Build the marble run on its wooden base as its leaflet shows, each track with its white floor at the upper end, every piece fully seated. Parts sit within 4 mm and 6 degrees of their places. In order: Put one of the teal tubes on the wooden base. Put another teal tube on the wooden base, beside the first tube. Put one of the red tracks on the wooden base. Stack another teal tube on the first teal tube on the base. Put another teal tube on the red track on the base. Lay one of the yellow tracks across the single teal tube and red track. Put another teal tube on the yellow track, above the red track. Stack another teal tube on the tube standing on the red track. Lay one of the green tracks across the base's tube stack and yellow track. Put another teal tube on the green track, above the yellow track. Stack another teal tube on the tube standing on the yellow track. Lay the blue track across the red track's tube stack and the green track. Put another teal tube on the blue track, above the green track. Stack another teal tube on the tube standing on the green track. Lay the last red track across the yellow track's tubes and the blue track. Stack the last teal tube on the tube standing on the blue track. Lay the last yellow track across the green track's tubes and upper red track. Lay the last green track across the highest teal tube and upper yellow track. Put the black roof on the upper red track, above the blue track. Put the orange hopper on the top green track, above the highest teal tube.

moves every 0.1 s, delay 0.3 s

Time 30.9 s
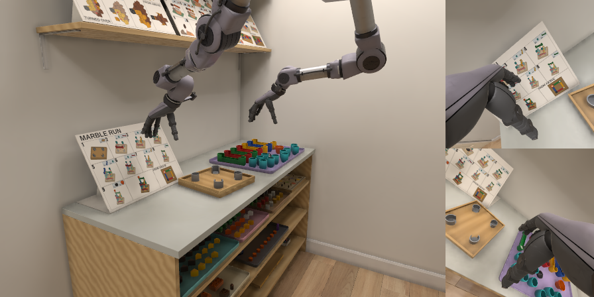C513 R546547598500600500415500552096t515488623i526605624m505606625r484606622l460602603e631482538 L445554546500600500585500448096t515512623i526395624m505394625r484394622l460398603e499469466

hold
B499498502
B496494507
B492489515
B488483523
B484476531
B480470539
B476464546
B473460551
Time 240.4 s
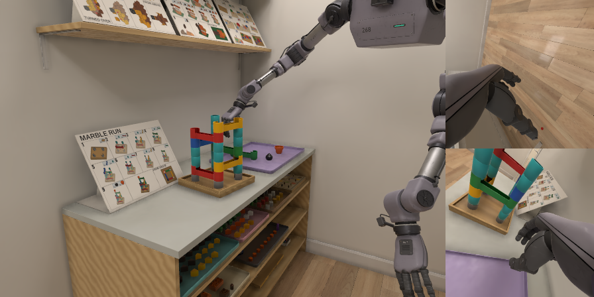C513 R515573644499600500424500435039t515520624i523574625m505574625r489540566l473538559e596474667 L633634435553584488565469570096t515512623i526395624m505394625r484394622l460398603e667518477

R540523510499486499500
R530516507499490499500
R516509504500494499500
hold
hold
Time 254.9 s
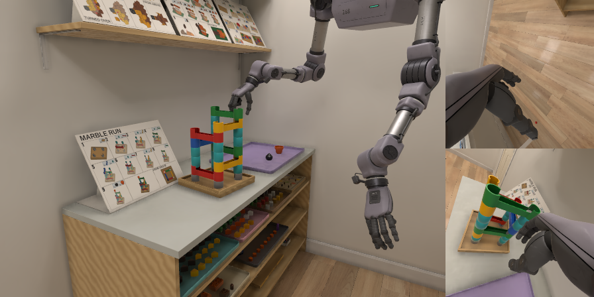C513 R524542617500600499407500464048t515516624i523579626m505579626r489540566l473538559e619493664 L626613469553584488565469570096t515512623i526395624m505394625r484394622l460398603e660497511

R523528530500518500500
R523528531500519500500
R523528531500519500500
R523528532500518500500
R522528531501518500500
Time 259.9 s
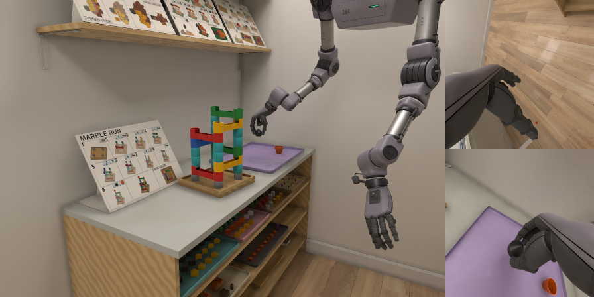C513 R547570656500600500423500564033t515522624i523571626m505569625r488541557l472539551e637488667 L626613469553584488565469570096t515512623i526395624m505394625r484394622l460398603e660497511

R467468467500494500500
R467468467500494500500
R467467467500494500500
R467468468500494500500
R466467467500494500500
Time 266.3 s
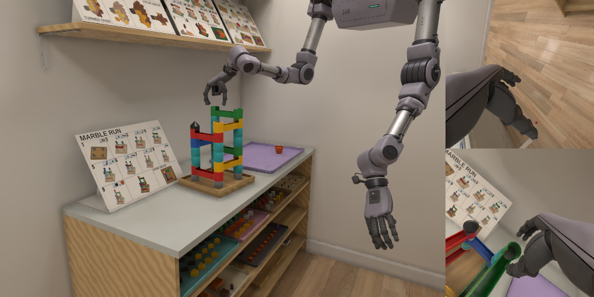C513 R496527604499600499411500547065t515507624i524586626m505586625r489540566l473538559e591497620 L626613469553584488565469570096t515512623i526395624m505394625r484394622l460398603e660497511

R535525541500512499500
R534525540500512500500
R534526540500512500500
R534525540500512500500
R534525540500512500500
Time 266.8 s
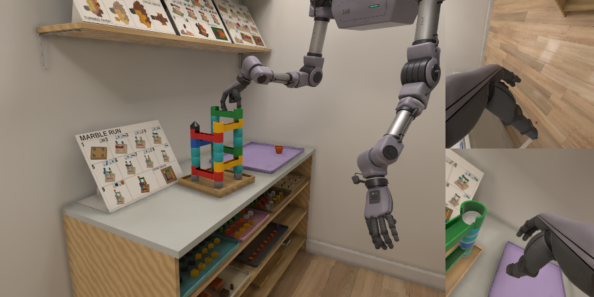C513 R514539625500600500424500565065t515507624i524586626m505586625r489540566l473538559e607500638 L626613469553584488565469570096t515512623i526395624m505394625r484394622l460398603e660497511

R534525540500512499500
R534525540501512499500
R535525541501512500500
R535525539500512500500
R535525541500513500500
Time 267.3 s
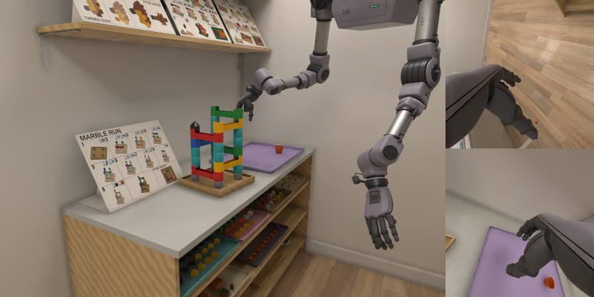C513 R533553648500600500441500581065t515507624i524586626m505586625r489540566l473538559e623494659 L626613469553584488565469570096t515512623i526395624m505394625r484394622l460398603e660497511

R534525540500513500500
R534525539500512500500
R535525540500512499500
R535525540500512499500
R533524539500512500500
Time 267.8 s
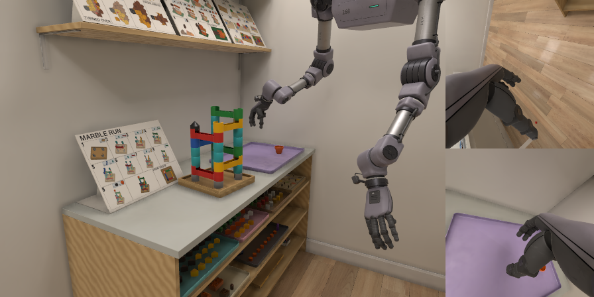C513 R549565666500600500459500591065t515507624i524586626m505586625r489540566l473538559e631488670 L626613469553584488565469570096t515512623i526395624m505394625r484394622l460398603e660497511

R534525540500512500500
R535525541501512500500
R536525541501512500500
R535525540500512500500
R534524539500512500500
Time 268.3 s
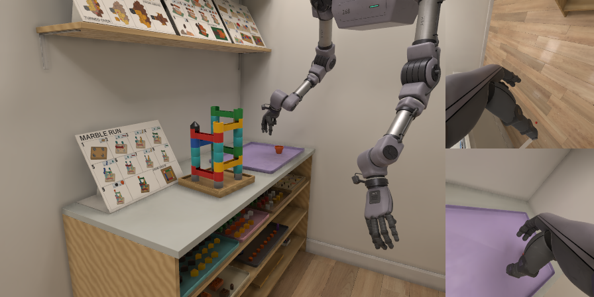C513 R566578686500600499479501598065t515507624i524586626m505586625r489540566l473538559e636482678 L626613469553584488565469570096t515512623i526395624m505394625r484394622l460398603e660497511

R528520533500511500500
R522516526500508500500
R515511517500505500500
R509506510500503500500
R504503504
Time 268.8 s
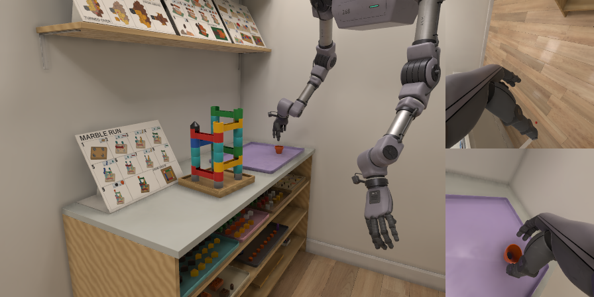C513 R583589705500600499499501600065t515507624i524586626m505586625r489540566l473538559e637480680 L626613469553584488565469570096t515512623i526395624m505394625r484394622l460398603e660497511

hold
hold
hold
R501507500501500499500
R501515501
R501522500
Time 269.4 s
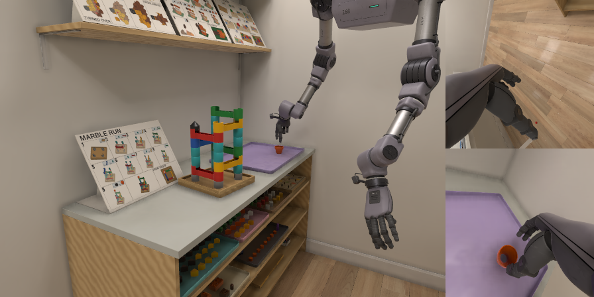C513 R586592709500600499503501600065t515507624i524586626m505586625r489540566l473538559e637480680 L626613469553584488565469570096t515512623i526395624m505394625r484394622l460398603e660497511

R501523500
R501518499
R500510500t500503500i500499500m500498500
R500506500t500506500i500496500m500495500
Rt500506500
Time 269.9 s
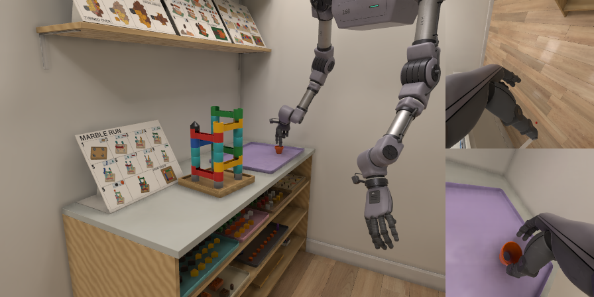C513 R587600710500600500503500600065t515507624i524586626m505586625r489540566l473538559e632486674 L626613469553584488565469570096t515512623i526395624m505394625r484394622l460398603e660497511

R500502500t500505500i500496500m500495500
Rt500504500i500496500m500495500
Rt500504500i500496500m500495500
Rt500504500i500495500m500495500
Rt500499500i500495500m500499500
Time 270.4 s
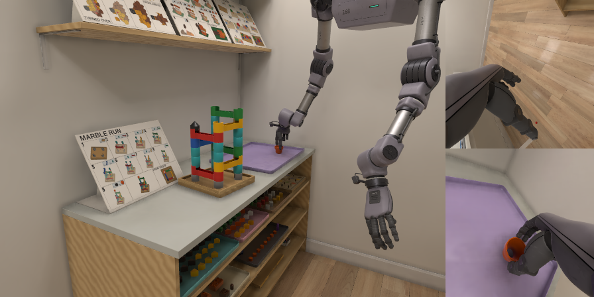C513 R587603709500600500503500600055t515513624i524583626m505581625r489540566l473538559e630488671 L626613469553584488565469570096t515512623i526395624m505394625r484394622l460398603e660497511

Rt500502500i500498500m500499500
R500499500t501511499i500496499m500496499r500501498l500500499
R500493500t501520497i500493499m500492498r500500497l500500497
R500485500t501521496i499491498m500491497
R500473501t501521496i499489498m500489497r500500497
R498464500i499488498r500500497l500500498
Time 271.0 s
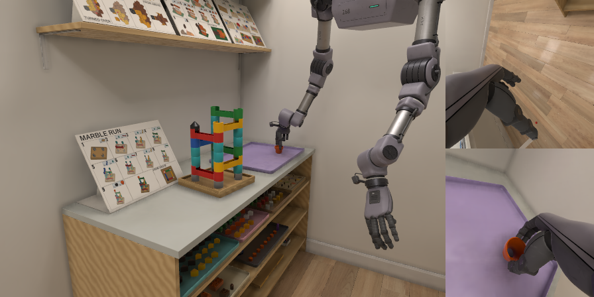C513 R587603710500600500503500600048t515514624i523578626m505577625r489540565l473538559e630488671 L626613469553584488565469570096t515512623i526395624m505394625r484394622l460398603e660497511

R493455494500499500500l500500498
R487454486500498500500r500500497l500500498
R477459474500496500500l500501498
R469468466500494500500
R464474461499492500500i499489499r500501498l500501498
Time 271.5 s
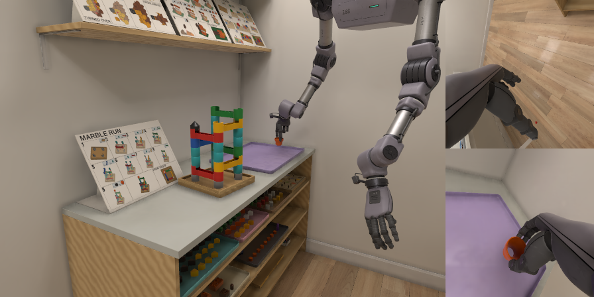C513 R586588709500600501502499600046t515517624i523578625m505576625r489540561l473538555e638478682 L626613469553584488565469570096t515512623i526395624m505394625r484394622l460398603e660497511

R463475461499492500500
R464475461500492500500
R464474460500492500500t502521496r500501499l500501499
R465475461500493500500
R464475461500493500500
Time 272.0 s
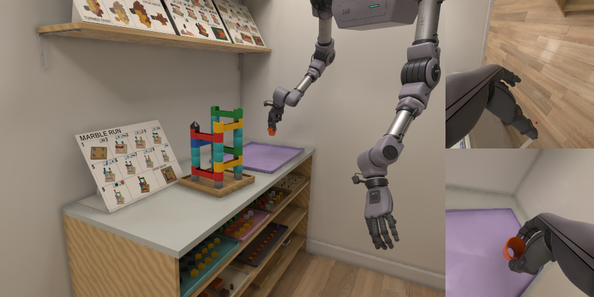C513 R571571693500600500492500600046t515517624i523578625m505576625r488541557l473539552e637475686 L626613469553584488565469570096t515512623i526395624m505394625r484394622l460398603e660497511

R464475460500493500500r500501499l500501499
R465475460500492500500
R465475462500492500500
R465475461500493500500
R464474460500493500500
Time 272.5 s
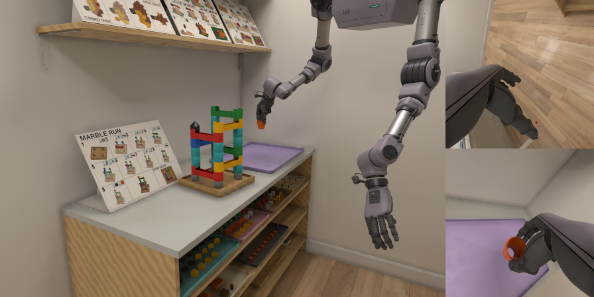C513 R553558672500600501479499598046t515517624i523578626m505576625r488542556l472540551e630483678 L626613469553584488565469570096t515512623i526395624m505394625r484394622l460398603e660497511

R464474460500492500500
R465475462500492500500
R465475462500493500500
R465475461500493500500
R465474461499492500500
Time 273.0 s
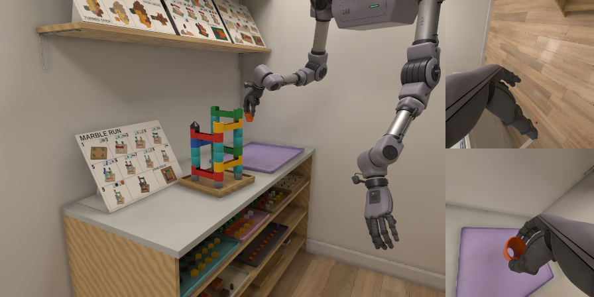C513 R535545652501600501466499594046t515517624i523578626m505576625r488543556l472541551e619494661 L626613468553584488565469570096t515512623i526395624m505394625r484394622l460398603e660497511

R465474461499492500500
R465474461500493500500
R465475461500493500500
R465475461500493501500
R465475462500492501500
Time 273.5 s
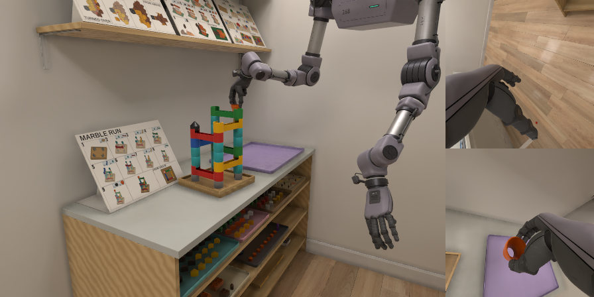C513 R517532633501600500454500589046t515517624i523578626m505576625r488543556l472541551e603499640 L626613469553584488565469570096t515512623i526395624m505394625r484394622l460398603e660497511

R466476462500492500500
R470479466500493500500
R476484473500495501500
R485492483
R492496491500498500500
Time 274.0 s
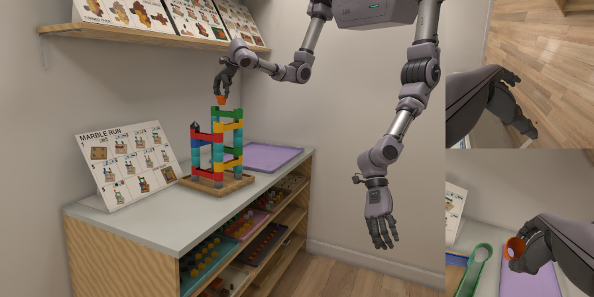C513 R498518611501600501441500581046t515517624i523578626m505576625r488543556l472541551e584494616 L626613469553584488565469570096t515512623i526395624m505394625r484394622l460398603e660497511

R497499496t503521496
R499499498
hold
hold
hold
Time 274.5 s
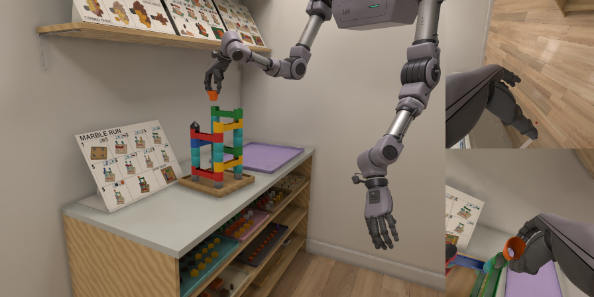C513 R492514605501600501438500578046t515517624i523578626m505576625r488543556l472541551e580491611 L626613469553584488565469570096t515512623i526395624m505394625r484394622l460398603e660497511

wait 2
R504507496498500501500
R507514493497500502500
R507516494
R503512498
R500510500
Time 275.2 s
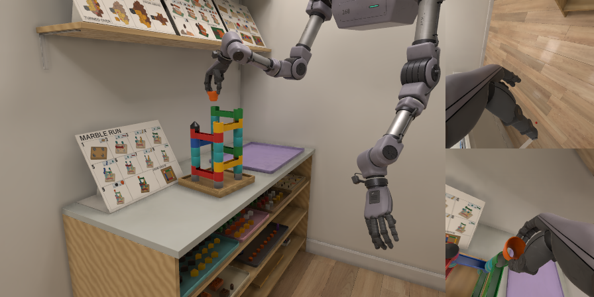C513 R493516603500600499438501578046t516516624i523578626m505576625r488543556l472541551e581492611 L626613469553584488565469570096t515512623i526395624m505394625r484394622l460398603e660497511

R500509500
R500507500
R499505500
R500503500
hold
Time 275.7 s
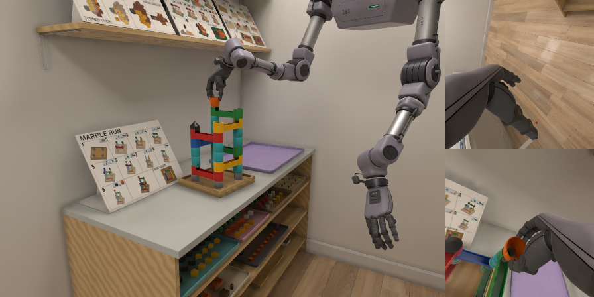C513 R494522602499600498438501578046t516516624i523578626m505576625r488543556l472541551e584493611 L626613469553584488565469570096t515512623i526395624m505394625r484394622l460398603e660497511

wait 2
R500501500t500511498i500494499m500495499
R500502500t501500500i500499500m500499500
R500502500t500499500i500501500m500501500
hold
Rt499500500i500501500m500501500 L500500500
Rt500499500i500501500m500501500
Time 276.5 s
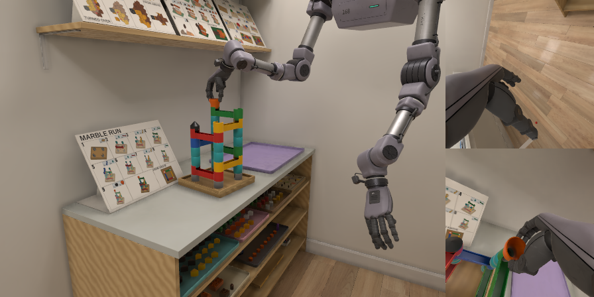C513 R494523602499600498438501578048t516515624i523578626m505576625r488543556l472541551e585493612 L626613469553584488565469570096t515512623i526395624m505394625r484394622l460398603e660497511

Rt500496500i501505500m500506500
Rt500492500i501508500m500509500r500498505l500499504
Rt500493500i501506500r500499505
Rt500496500r500500506l500499504
Rr500499506l500499504
Rl500499504
